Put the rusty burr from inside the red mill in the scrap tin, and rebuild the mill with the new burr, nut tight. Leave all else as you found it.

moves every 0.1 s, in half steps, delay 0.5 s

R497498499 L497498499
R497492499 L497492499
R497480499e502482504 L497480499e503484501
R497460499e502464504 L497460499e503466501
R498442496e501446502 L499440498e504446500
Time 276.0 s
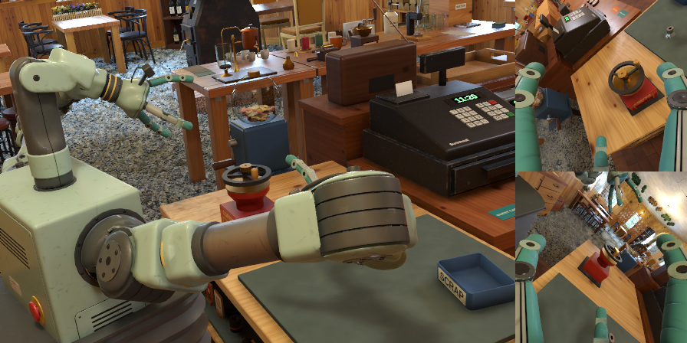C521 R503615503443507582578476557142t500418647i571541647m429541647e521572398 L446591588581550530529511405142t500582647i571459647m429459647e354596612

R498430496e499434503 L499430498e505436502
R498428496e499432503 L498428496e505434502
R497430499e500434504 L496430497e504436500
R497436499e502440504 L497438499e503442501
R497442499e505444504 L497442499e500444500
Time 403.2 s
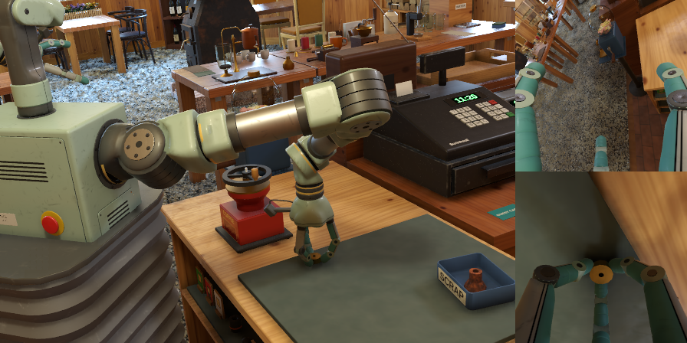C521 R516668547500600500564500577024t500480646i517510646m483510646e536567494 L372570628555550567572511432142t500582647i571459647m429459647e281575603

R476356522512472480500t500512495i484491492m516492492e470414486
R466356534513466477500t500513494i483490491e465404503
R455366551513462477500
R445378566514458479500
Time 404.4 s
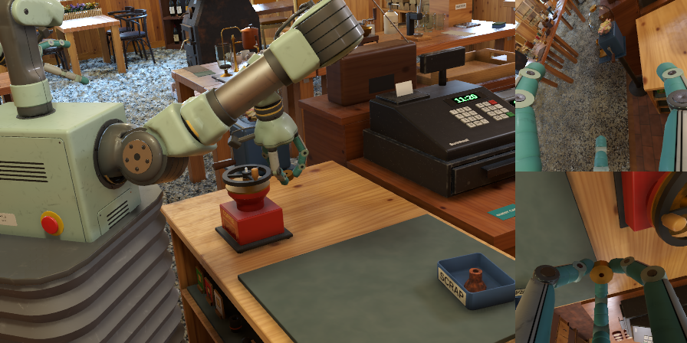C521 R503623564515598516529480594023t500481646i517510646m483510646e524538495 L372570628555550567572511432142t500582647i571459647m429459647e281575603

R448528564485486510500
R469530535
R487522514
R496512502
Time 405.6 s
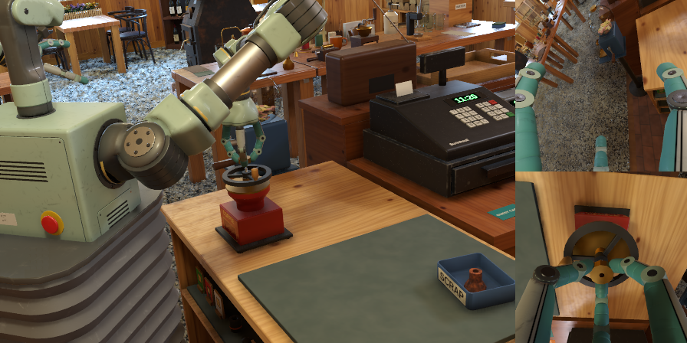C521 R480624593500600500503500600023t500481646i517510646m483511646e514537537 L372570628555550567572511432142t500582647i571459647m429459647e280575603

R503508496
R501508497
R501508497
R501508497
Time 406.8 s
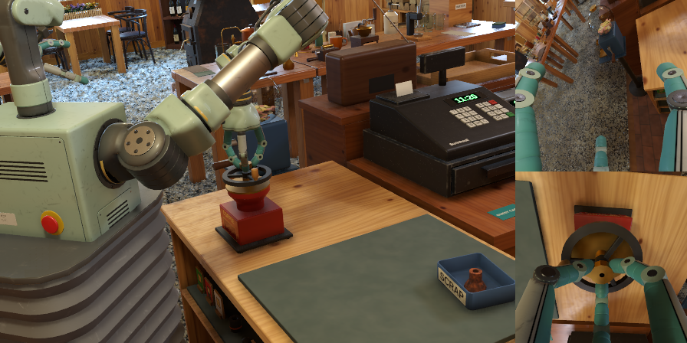C521 R481627592500600499503501600023t500481646i517510646m484511646e515538538 L372570628555550567572511432142t500582647i571459647m429459647e280575603

R501498497500520500500
R501498497500544500500
R499498498500584500500
R499498498499618498500e498500505
R498498496499642498500i483493492
R498498496500656500500
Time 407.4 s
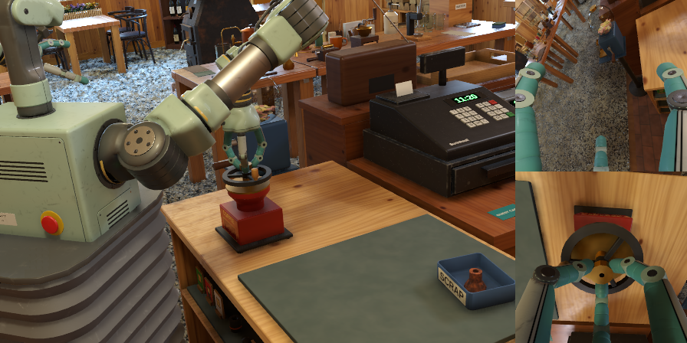C521 R481628592500600499503501600023t500481646i517510646m483511646e515539539 L372570628555550567572511432142t500582647i571459647m429459647e281575603

R499498498500660500500
R499498498500662500500e499502503
R499498498500662500500e508516502
R499498498500664500500
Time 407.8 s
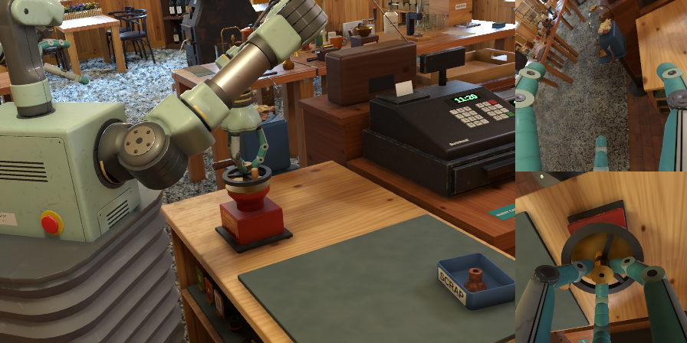C521 R481628592500600499544501590023t500481646i517510646m484511646e515538538 L372570628555550567572511432142t500582647i571459647m429459647e281575603

R499498498500664500500e508514502
R499498498500664500500
R499498498500664500500
R499498498500662500500e497500506
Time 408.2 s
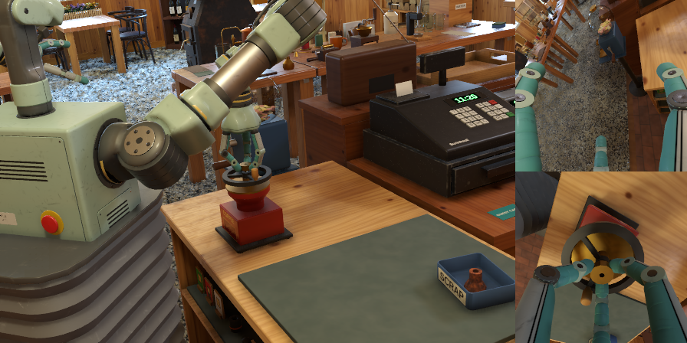C521 R480628592499600499596501528023t500481646i517511646m483511646e514537539 L372570628555550567572511432142t500582647i571459647m429459647e280575603

R499498498500662500500
R499498498500662500500
R499498498500664500500e495498507
R499498498500664500500
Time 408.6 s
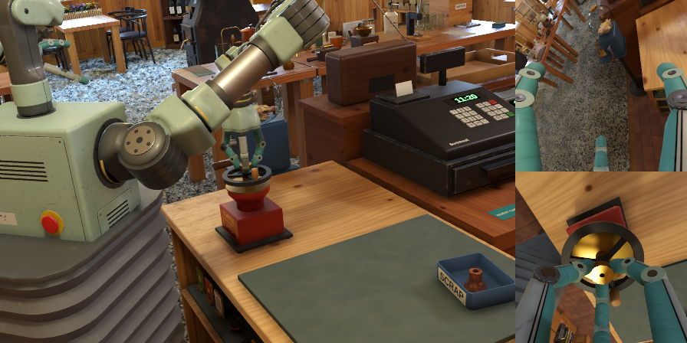C521 R480628593499600500584501445023t500482646i517511647m484511646e515539538 L372570628555550567572511432142t500582647i571459647m429459647e280575603

R501498497500664500500
R501498497500662500500e498504508
R501498497500662500500e507518505
R501498497500664500500
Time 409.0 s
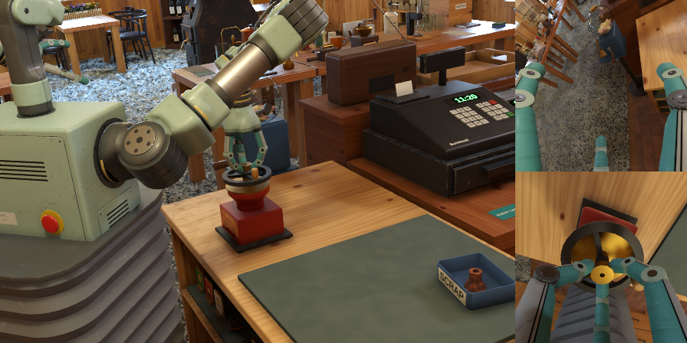C521 R480628593500600501514501401023t500482646i517511647m484511646e515538538 L372570629555550567572511432142t500582647i571459647m429459647e280575603

R501498497500664500500e506516506
R501498497500664500500
R501498497500662500500
R501498497500660500500e498502505
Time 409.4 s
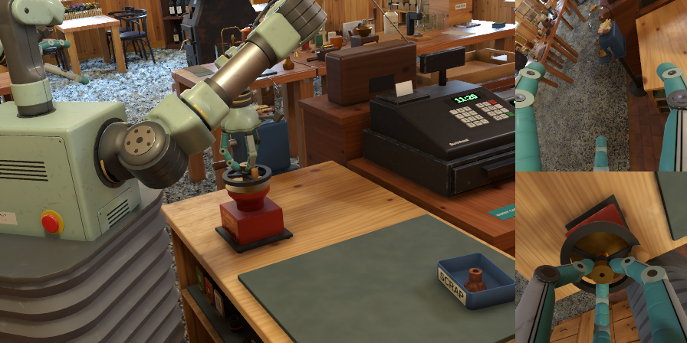C521 R481628593500600501435501424023t500481646i517511647m484511646e514537539 L372570628555550567572511432142t500582647i571459647m429459647e280575603

R499498498500642500500
R499498498500616500500t501512495i482493491
R499498498500578500500
hold
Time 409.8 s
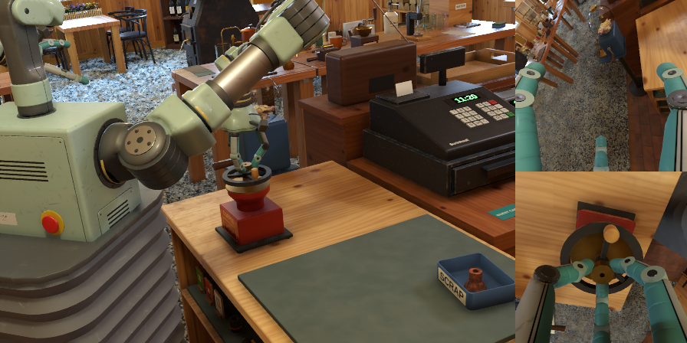C521 R481628593500600500400500500023t500481646i517511647m484511646e515539539 L372570628555550567572511432142t500582647i571459647m429459647e280575603

hold
hold
hold
hold
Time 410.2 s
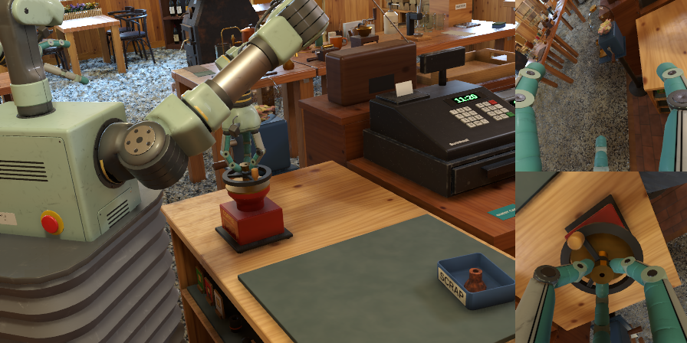C521 R481628593500600499428501570023t500481646i517511647m484511646e515539539 L372570628555550567572511432142t500582647i571459647m429459647e280575603

R499496498500494500500t501509496i486495494m512494495
R496492497500482500500t500503498i495498498m504498498
R496490497501442502500t500499500i501500500m499500500
R496490497501402502500t500498500i502501500m499501500e504504498
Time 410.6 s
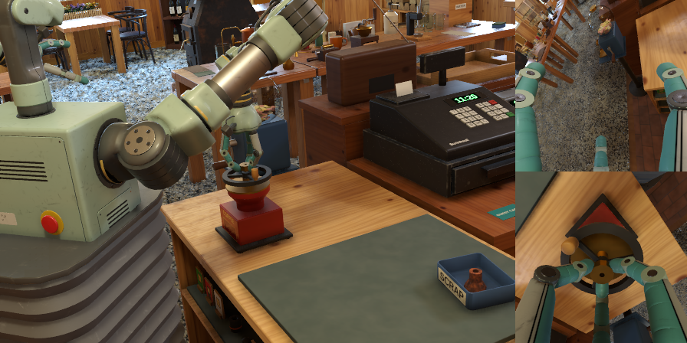C521 R481628593500600499434501576023t500481646i517511647m484511646e515538539 L372570628555550567572511432142t500582647i571459647m429459647e280575603

R498490496501368502500t500497500i503501500m498502500e506508499
R500494496502352499500t500497500i503502500m498502500e505510502
R501498497502346499500
R501498497500344500500
R501498497500344500500i501500500
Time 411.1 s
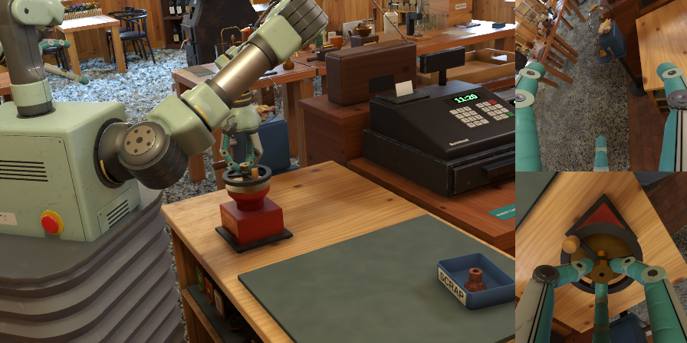C521 R481627593500600499428501570025t500480646i518511647m482511647e515538539 L372570629555550567572511432142t500582647i571459647m429459647e280575603

R501498497500342500500m499500500e502506504
R501498497500342500500t500499500
R501498497500342500500
R501498497500342500500e502508504
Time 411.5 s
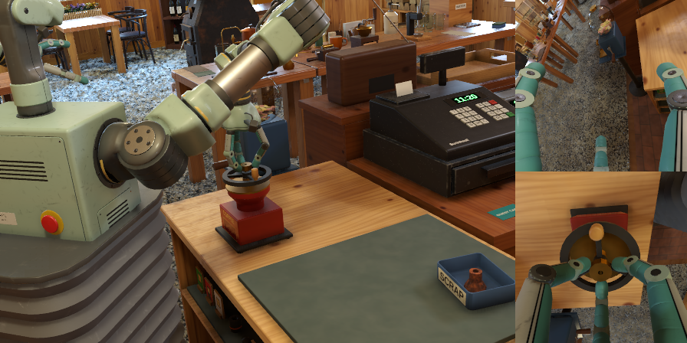C521 R480626592500600500400500505032t500476647i521513647m480513647e516539538 L372570628555550567572511432142t500582647i571459647m429459647e280575603

R499498498500344500500
R499498498501344502500
R499498498501344502500e504506503
R501496497500342500500
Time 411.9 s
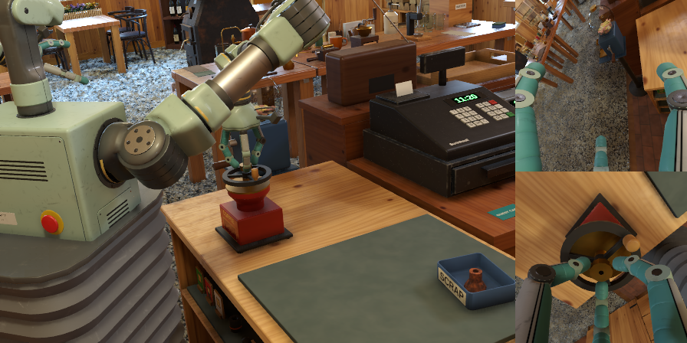C521 R481627593500600500428500430033t500476647i522513647m479513647e516539538 L372570629555550567572511432142t500582647i571459647m429459647e280575603

R501496497500342500500
R500498496500342500500e502506504
R501498497500342500500
R501498497500342500500
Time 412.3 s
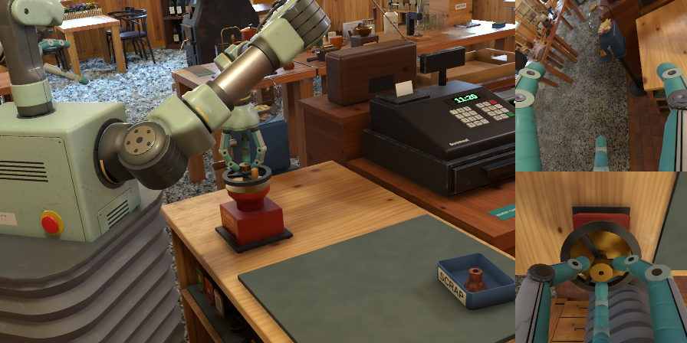C521 R480627593500600500502500400034t500475647i522513647m479513647e516540538 L372570628555550567572511432142t500582647i571459647m429459647e280575603

R501498497500342500500e502506504
R501498497500342500500
R499498498500344500500
R501498497500344500500e502506504
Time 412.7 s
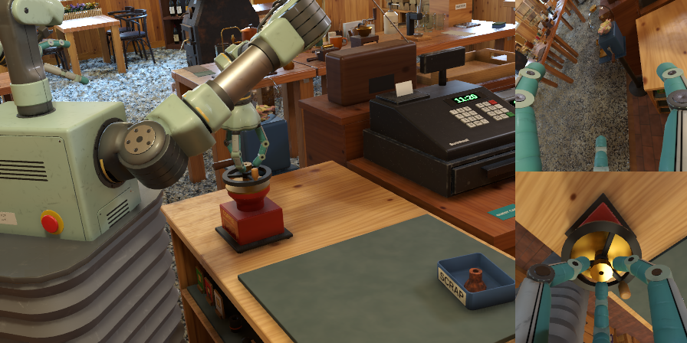C521 R480626593500600500575500434034t500475647i522513647m479513647e516540538 L372570628555550567572511432142t500582647i571459647m429459647e280575603

R499498498500344500500
R501498497500342500500
R501500497498346501500e502506504
R501504497498362501500
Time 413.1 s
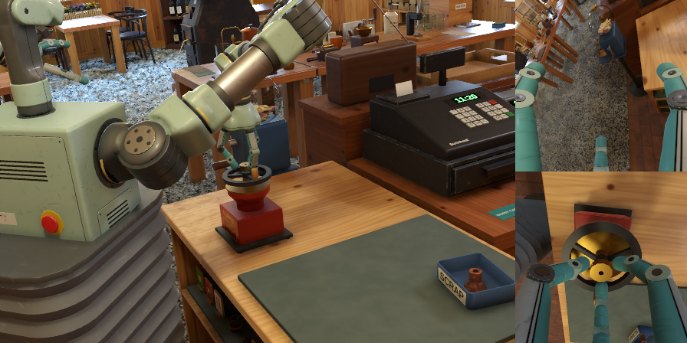C521 R481626593500600500599500511034t500475647i522513647m479513647e516540538 L372570628555550567572511432142t500582647i571459647m429459647e280575603

R501506497500388500500
R499506498500426500500
R498502496500458500500
hold
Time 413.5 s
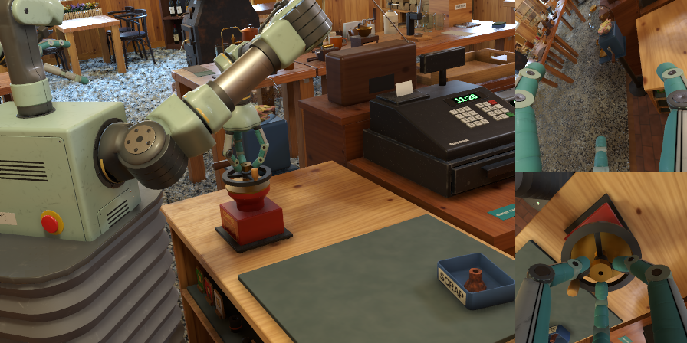C521 R481627593500600500560500580034t500475647i522513647m479513647e516540538 L372570628555550567572511432142t500582647i571459647m429459647e280575603

hold
R501498497
hold
hold
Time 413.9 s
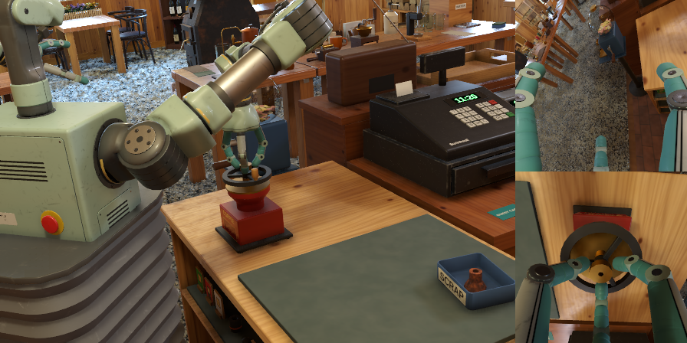C521 R481627593500600500499500600034t500475647i522513647m479513647e517541538 L372570629555550567572511432142t500582647i571459647m429459647e280575603

R501498497500504500500t500505500i496497500m504497500
R501498497501508502500i495497500m505496500
R501498497500512500500t500505500i495497500
R501498497500518500500t500503500i495497500m501499500
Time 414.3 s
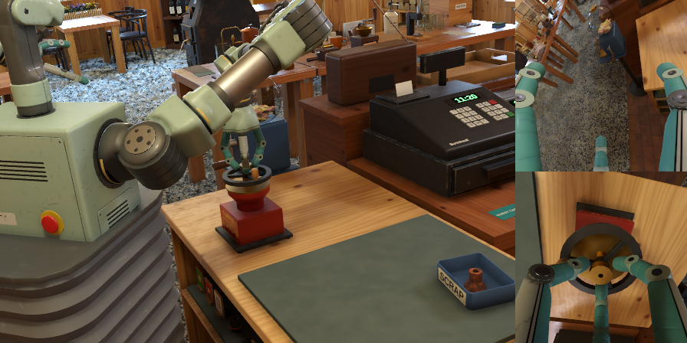C521 R480628593500600500491500600034t500475647i522513647m479513647e517541539 L372570628555550567572511432142t500582647i571459647m429459647e280575603

R501498497500536500500t500503499i497498498m504497498
R501498497500558500500t500507497i491495495m510493495e502506504
R501498497500592500500t500510495i487493493m514491493
R499498498500622500500
R498498496502646499500e499502503
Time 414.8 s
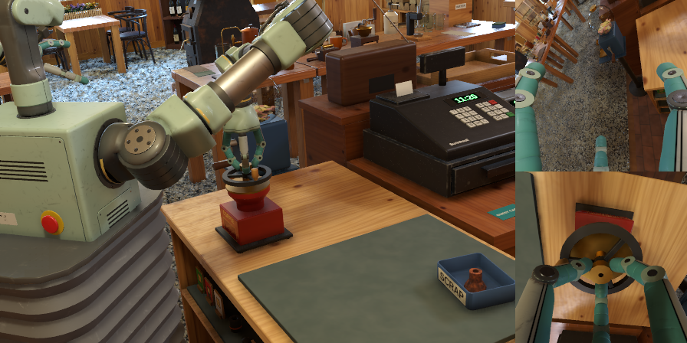C521 R481628593500600500495500600026t500479647i518511647m482511648e517541538 L372570628555550567572511432142t500582647i571459647m429459647e280575603

R498496496502656499500m512492494
R499496498502660499500
R499496498500662500500i487494494e500504504
R499498498500664500500t500510496i486493493m514491493
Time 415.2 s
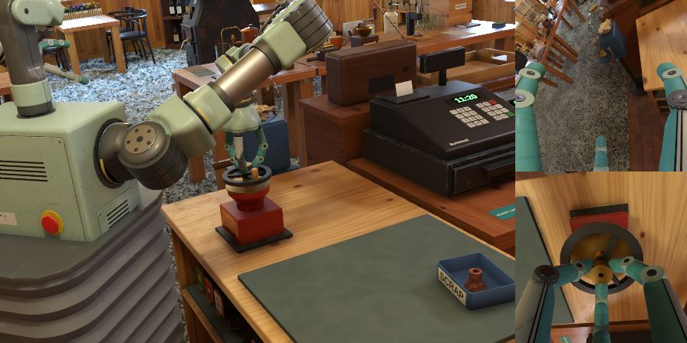C521 R481628593500600499527501596024t500480646i517510647m483510647e517541538 L372570628555550567572511432142t500582647i571459647m429459647e280575603

R499498498500664500500i487494493m513492493
R499496498500664500500t500511495i485493492m515491492e500502504
R499496498500662500500t500512495i484492492m516490491
R499496498500662500500t500513494i483491491m517489490
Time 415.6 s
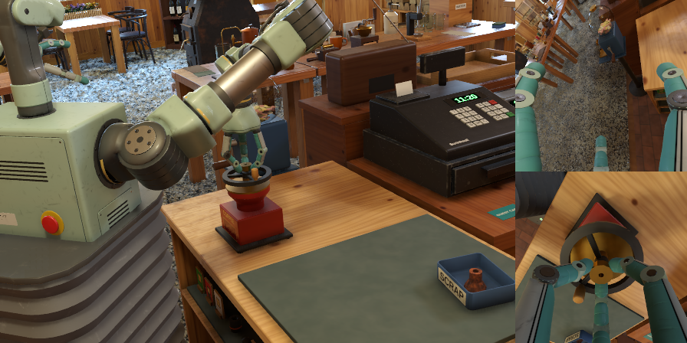C521 R481628592500600500593500538024t500480646i517510647m483510647e517541538 L372570628555550567572511432142t500582647i571459647m429459647e280575603

R499496498500662500500e499502503
R501496497502664499500t500511495i484492492m515490492
R501496497499664498500t500510496i486493493m514491493e500504504
R501496497499664498500t500511495i484492492m515490492
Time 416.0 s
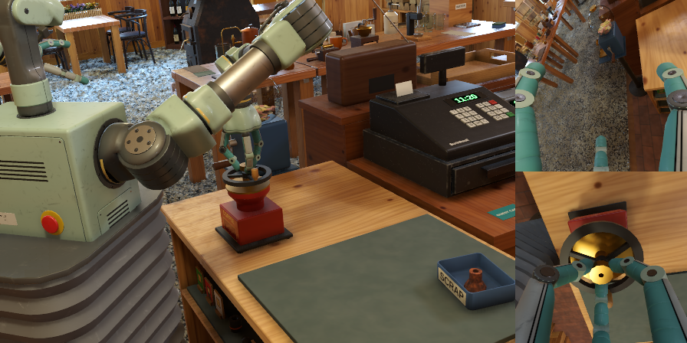C521 R481628592500600500593500464023t500480646i517510646m483510647e517541538 L372570628555550567572511432142t500582647i571459647m429459647e280575603

R501496497500664500500t500513494i483491491m517490490
R501498497500662500500e499502503
R501496497500662500500t500511495i484492492m516491492
R501496497500662500500t500510496i486493493m513491493e500504504
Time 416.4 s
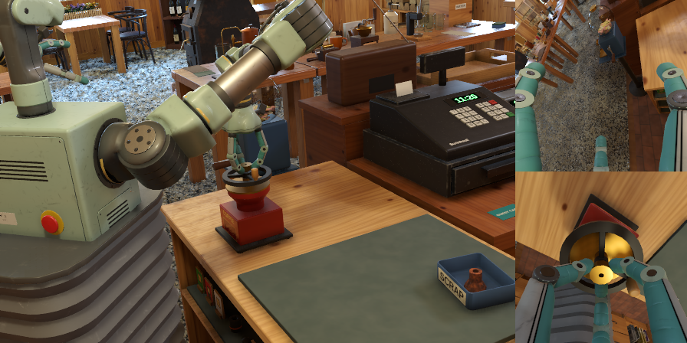C521 R480628592500600500534500406023t500480646i517510646m483510647e517541538 L372570628555550567572511432142t500582647i571459647m429459647e280575603

R501496497499664498500t500509496i487494494m512492494
R501496497499664498500t500510496i486493493m514491493
R501498497500664500500t500509496i486494493m513492493e497502504
R501496497500664500500t500511495i485493492m515491492
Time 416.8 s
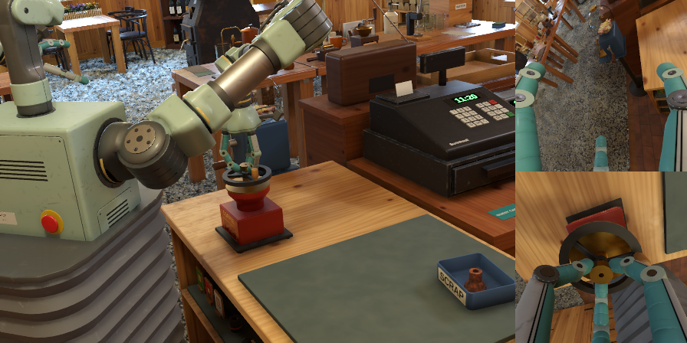C521 R480628593500600500452500412023t500481646i517510646m483510647e517541538 L372570629555550567572511432142t500582647i571459647m429459647e280575603

R500496496500660500500t500509496i486494493m513492493e501504502
R500496496500642500500t500511495i485493492m514491492
R500496496500616500500t500509496i486494493m513492493
R500496496500576500500i487494494m512492494
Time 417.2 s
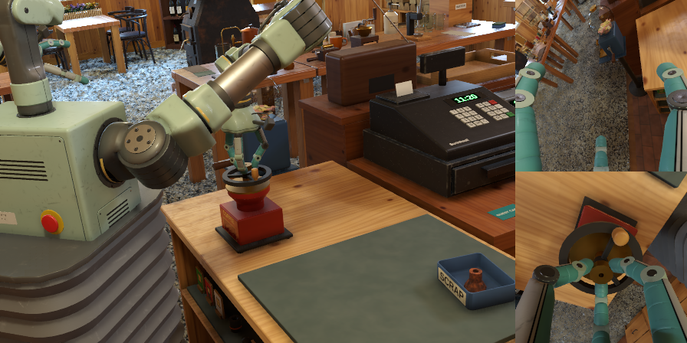C521 R481628593500600500401500490023t500480646i517510646m483510647e516540539 L372570629555550567572511432142t500582647i571459647m429459647e280575603

R498496496500542500500
hold
hold
Rm513492493
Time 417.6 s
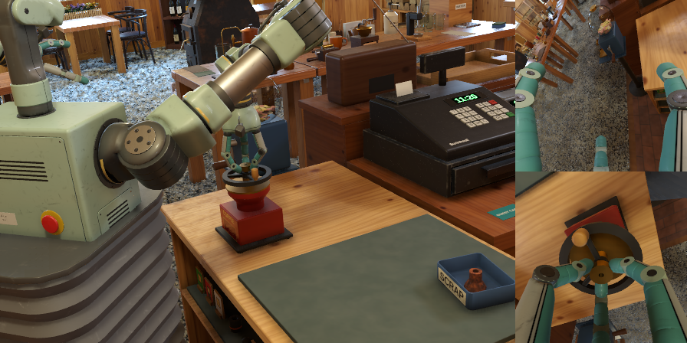C521 R481628593500600500417500556023t500480646i517510646m483510647e516541538 L372570629555550567572511432142t500582647i571459647m429459647e280575603

hold
Rt500507498i491496496m510494496
R501494497500494500500t500502499i497498499m503498499
R501490497500482500500t500499500i501500500m499500500
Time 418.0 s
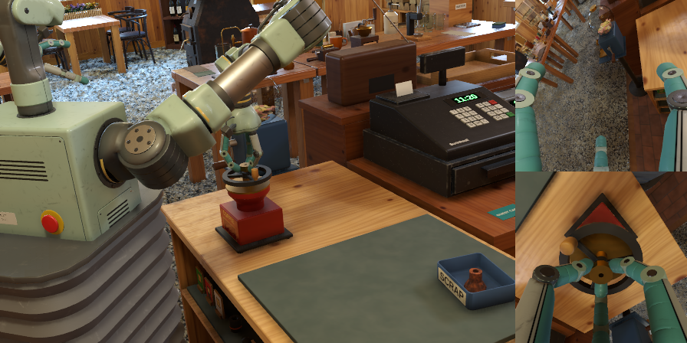C521 R481628593500600500434500575024t500480646i517510646m483510647e516540539 L372570629555550567572511432142t500582647i571459647m429459647e280575603

R501488497500444500500t500498500i502501500m498501500
R501488497500402500500t500497499i503502499m498502499e501504502
R501492497500370500500t500497499m498502499e503506501
R501496497500352500500t500498500i502501500e504508503
R501498497500346500500m498501500
R499498498500344500500
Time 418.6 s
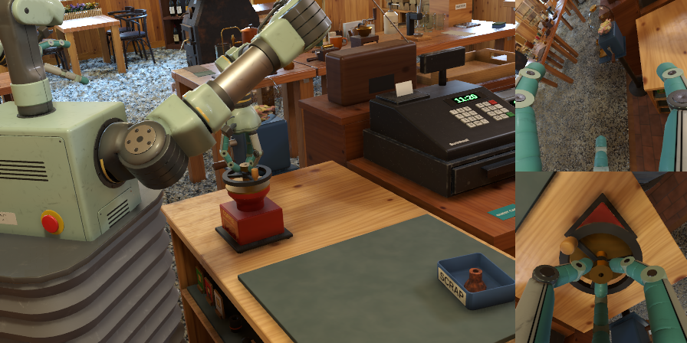C521 R481628593500600500432500574026t500479647i518510647m482510648e516540538 L372570628555550567572511432142t500582647i571459647m429459647e280575603

R499498498500342500500e500504504
R498498496500342500500t500499500
R500498496501342502500
R501498497501342502500e502506504
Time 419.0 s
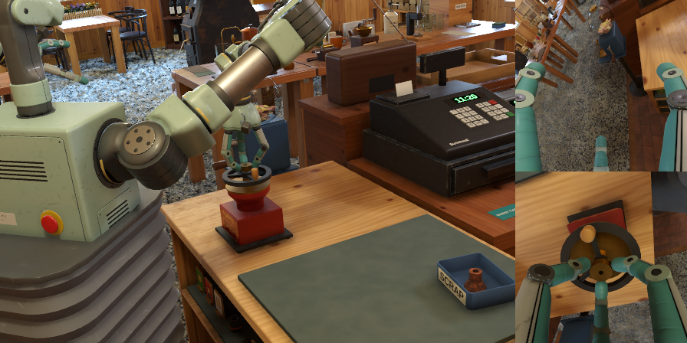C521 R481627593500600500403500526032t500476646i520512646m479512647e516540538 L372570628555550567572511432142t500582647i571459647m429459647e280575603

R501498497501342502500
R501498497500342500500
R501498497500342500500e500504504
R501496497500342500500
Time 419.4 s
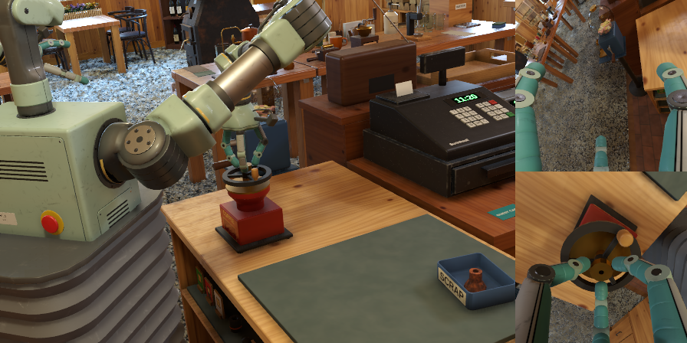C521 R481627593500600500416500446033t500476646i521512647m478513647e516540538 L372570629555550567572511432142t500582647i571459647m429459647e280575603

R499496498500342500500
R501498497500342500500e502506504
R501498497501342502500
R501498497501342502500
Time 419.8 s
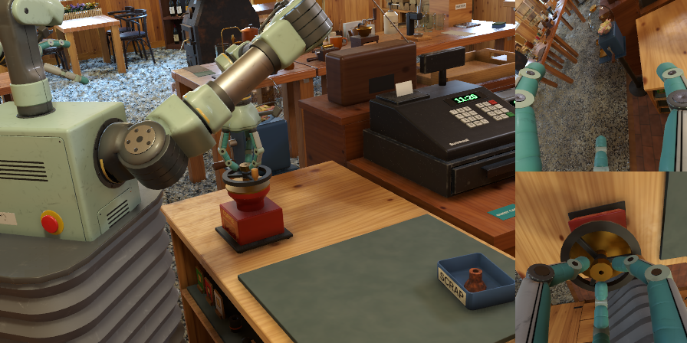C521 R481627593500600500482500402034t500475646i521512647m478513647e517540538 L372570628555550567572511432142t500582647i571459647m429459647e280575603

R501498497501344502500
R501498497500344500500e502504504
R498498496500342500500
R498498496500342500500
